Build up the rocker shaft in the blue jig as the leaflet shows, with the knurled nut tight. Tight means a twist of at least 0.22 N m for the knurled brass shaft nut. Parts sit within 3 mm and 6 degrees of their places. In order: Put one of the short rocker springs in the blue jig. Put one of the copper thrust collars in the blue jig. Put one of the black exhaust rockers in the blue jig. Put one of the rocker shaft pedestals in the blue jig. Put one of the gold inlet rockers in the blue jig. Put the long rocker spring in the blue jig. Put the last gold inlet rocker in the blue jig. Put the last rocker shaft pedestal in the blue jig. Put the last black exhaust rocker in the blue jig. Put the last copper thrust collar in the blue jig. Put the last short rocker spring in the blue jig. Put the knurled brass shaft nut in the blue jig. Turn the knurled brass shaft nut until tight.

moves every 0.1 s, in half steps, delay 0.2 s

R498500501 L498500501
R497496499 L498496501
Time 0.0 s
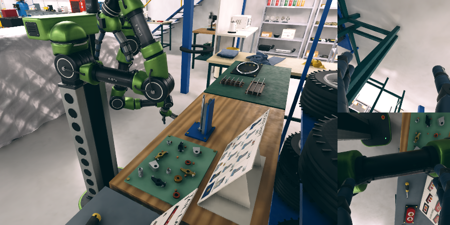C529 R445552450500600500593500464126t500425646i512574647m488574647e488577434 L506720597543588520415533540126t500575645i512426647m488426647e413655561

R497490499e500492500 L498490501e501490502
R496478500e500480500 L498478501e501480502
R497466502e500468500 L497466499e501466502
R497454502e500456500 L497454499e501456502
R498444501e500446500 L499442498e500448500
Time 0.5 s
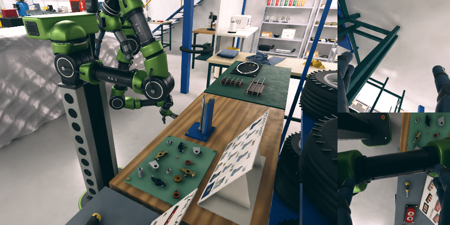C529 R445551450500600500593500464126t500425646i512574647m488574647e488576434 L506719597543588520415533540126t500575645i512426647m488426647e413654561

R497432499e502434499 L500432500e500444500
R497432499e502434499 L500432500e500442500
R496436500e500436500 L498436501e500442500
R497440502e500442500 L498440501e500442500
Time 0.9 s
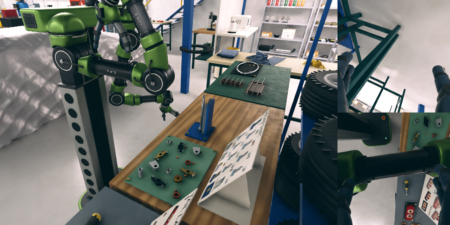C529 R445543450500600500593500464126t500425646i512574647m488574647e489568434 L506710597543588520415533540126t500575645i512426647m488426647e412647561

R497442502e500442500 L498442501e500442500
R498440501e500442500 L498440501e500442500
R497442499e500444500 L498442501e501442502
R497442499e500444500 L498442501e500442500
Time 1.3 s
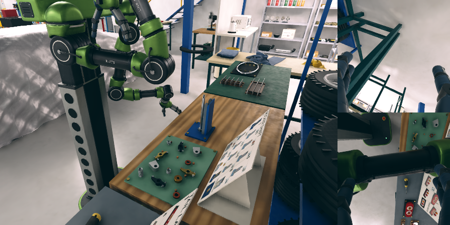C529 R445533450500600500593500464126t500425646i512574647m488574647e489557434 L506700597543588520415533540126t500575645i512426647m488426647e412638561

R497440499e500442500 L497440499e500442500
R497442502e500444500 L497442499e501442502
R497440502e500442500 L497440499e501442502
R497444502e500446500 L498444501e501442502
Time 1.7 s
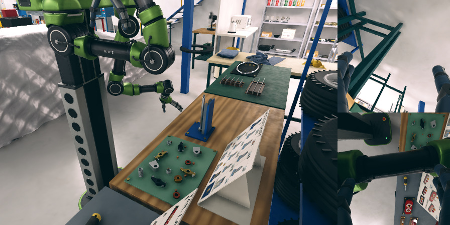C529 R445523450500600500593500464126t500425646i512574647m488574647e489548434 L506691597543588520415533540126t500575645i512426647m488426647e412628561

R497442499e500444500 L498442501e503442501
R497442499e500444500 L498442501e503442501
R497442499e500444500 L500442500e501442502
R497440502e500442500 L500440500e501442502
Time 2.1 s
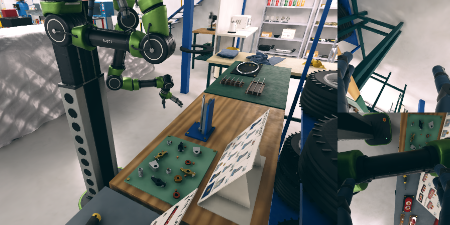C529 R445514450500600500593500464126t500425646i512574647m488574647e489539434 L506682597543588520415533540126t500575645i512426647m488426647e412619561

R497440502e500442500 L498440501e501442502
R497440502e500442500 L498440501e500442500
R497442499e500444500 L498440501e500442500
R497442499e500444500 L497442499e500442500
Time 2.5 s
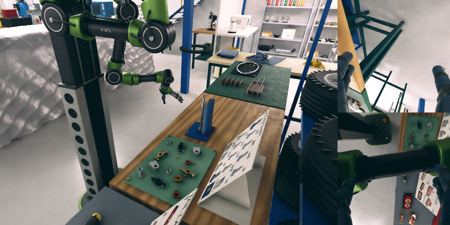C529 R445505450500600500593500464126t500425646i512574647m488574647e489530434 L506673597543588520415533540126t500575645i512426647m488426647e413610561

R497444499e500446500 L497444499e501442502
R496450500e498452501 L497450499e501442502
R497460502e498462501 L498458501e503448501
R497472502 L498470501e503462501
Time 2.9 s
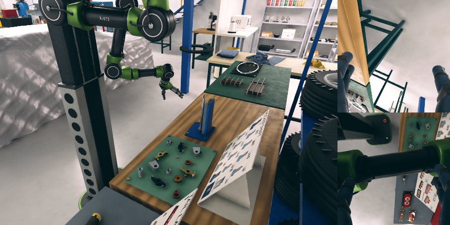C529 R445496450500600500593500464126t500425646i512574647m488574647e489521434 L506664597543588520415533540126t500575645i512426647m488426647e412601561

hold
hold
hold
R497496499
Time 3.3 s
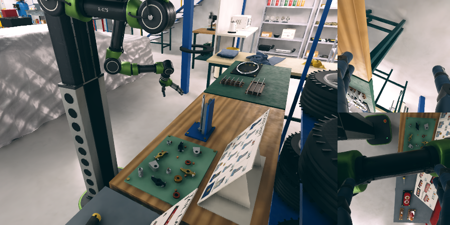C529 R445491450500600500593500464126t500425646i512574647m488574647e488516434 L506659597543588520415533540126t500575645i512426647m488426647e413594561

hold
hold
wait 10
R504508502508508509500 L508496490500512500500t500495500i500505500m500505500
R512518504516516518500 L517494478500526500500t500488500i500512500m500512500
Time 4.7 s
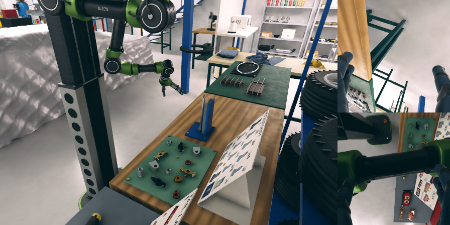C529 R445491450500600500593500464126t500425646i512574647m488574647e488515434 L506658597543588520415533540126t500575645i512426647m488426647e413594561

R522530505528526532500 L530490462498544501500t500488500i500512500m500512500
R529540505536532538500 L536488449498556501500t500489500i500511500m500511500
R534548505542538544500 L539486439499566503500t500489500i500511500m500511500
R537552505546540546500 L539484435502572503500t500489500i500511500m500511500
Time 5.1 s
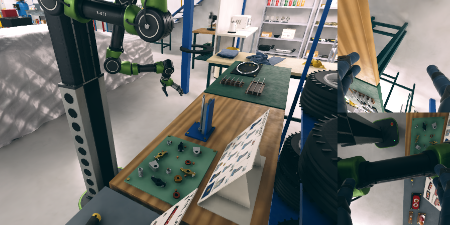C529 R447493451489599510589514456126t500425646i512574647m488574647e486522431 L509658593545588513421533552109t500564646i512438647m488438647e413594562

R535554506546542546500 L535482432504576502500t500489500i500511500m500511500
R536554508548542545500 L531482433507576503500t500489500i500511499m500511499
R537556510550542544500 L525482434507576503500t500489496i500511495m500511495
R540556510550542544500 L523482436509576504500t500489491i500512490m500512490
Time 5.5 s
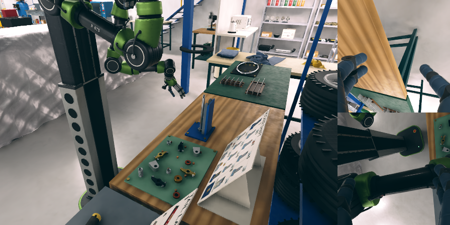C529 R453501452470588537570547446126t500425646i512574647m488574647e476543426 L515655582545589496446531579084t500551646i512450647m488450647e413594565

R541558512551542543500 L519482438509576504500t500488485i500513485m500513485
R543558511551544543500 L518482439512576504500t500488487i500511488m500511488
R544560512553544542500 L513482442514576503500t500489492i500511493m500511493
R545560514553544542500 L509480444517574504500t500489496i500510497m500510497
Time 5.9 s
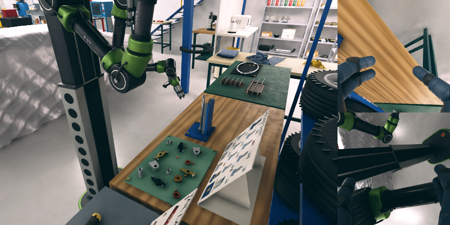C529 R459510454463565566543575450126t500425646i512574647m488574647e462564426 L519653571538591483482525595054t500537635i512466635m488466635e414594568

R546560516552544540500 L506480446520574501500t500499498i500500499m500500499
R546562516551546539500 L507480448520572501500t500491496i500506498m500506498
R547562518551548539500 L506480451522570500500t500498500i500501500m500501500
R547564518551548539500 L505480456522566500500t500490497i500508498m500508498
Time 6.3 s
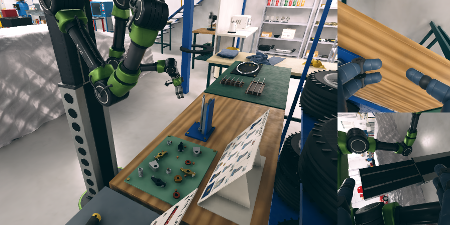C529 R467519457469534589513594468126t500425646i512574647m488574647e444581433 L521650562528593478522516596036t500527629i512474630m488474630e415595570

R549566516549550540500 L505482463521560499500t500499502i500502501m500502501
R549568516548550538500 L504484469518550498500t500496499i500504499m500504499
R547570518546552539500 L502488477513540499500t500502502i500499501m500499501
R546572516545552540500 L502490485512530500500
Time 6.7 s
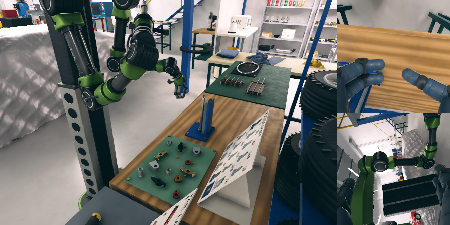C529 R475528459490503599487599496126t500425646i512574647m488574647e425593445 L522647555520596481554505584025t500521628i512479630m488479630e417595573

R543576515541554542500 L501494490i500499501m500499501
R539578513539554542500
R535582511537556543500
R529586508534556545500
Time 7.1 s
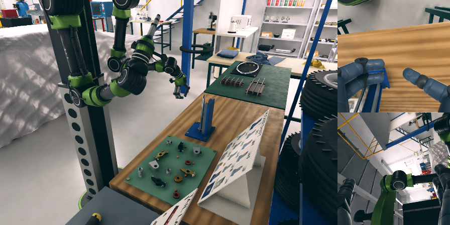C529 R483539462520480596468591526126t500425646i512574647m488574647e405598460 L522646553518597484567500574027t500522629i512478630m488478630e418595574

R522590505531556549500
R514592500528556551500
R507596496526554552500
R501598490523554554500
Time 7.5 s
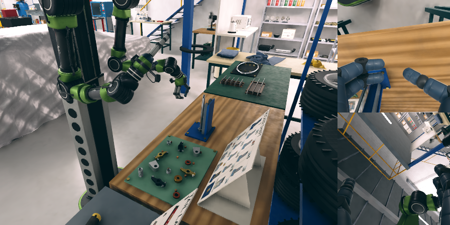C529 R489552462553472580459575553126t500425646i512574647m488574647e386596475 L522646553517597484567500574027t500522629i512478631m488478631e418595574

R492600484521552558500
R483602477519552559500
R473604472515550561500
R467604467514550560500
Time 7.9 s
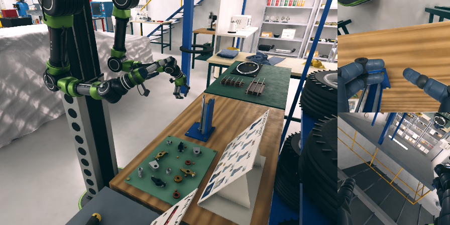C529 R490568460580484557458554573126t500425646i512574647m488574647e367590485 L522646553518597484567500574027t500522629i512478631m488478631e418595574

R462596463512544556500
R462586463512540552500
R462576460511536547500
R455582453511538550500
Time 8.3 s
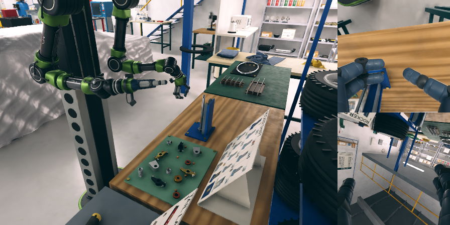C529 R486584455594508534465535587126t500425646i512574647m488574647e352581488 L522646553518597484567500574027t500522629i512478631m488478631e418595574

R447590446513542554500
R437596438516546559500
R430598435517550560500
R426594433519552559500
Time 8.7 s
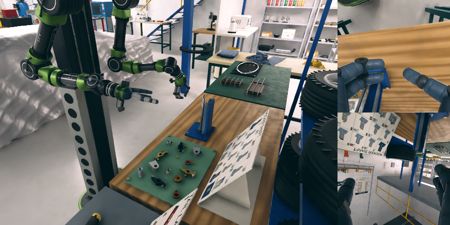C529 R479598447593532516477521595126t500425646i512574647m488574647e344576487 L522646553518597484567500574027t500522629i512478631m488478631e418595574

R424590433518554557500
R425582434520556554500
R425574439520556549500
R433562448518552543500
